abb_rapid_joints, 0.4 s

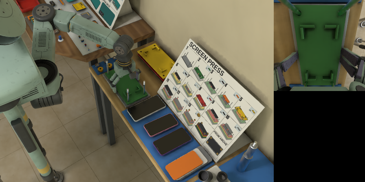R joints -73 102 91 131 81 82 33, 587 47 8, 0 0 -100, -100 0 0, 120. Torso joints 530. Camera 154 -799 1099, 32 55 -77, 86 -51 -1
MoveAbsJ [-73.1,102.0,90.6,130.5,81.1,81.7,33.5], vmax, fine, tool0;
g_MoveTo 120.0;
Set_torso [530.5];

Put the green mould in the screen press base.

MoveAbsJ [-73.0,105.5,83.6,129.3,73.8,84.9,31.4], vmax, fine, tool0;
g_MoveTo 80.4;
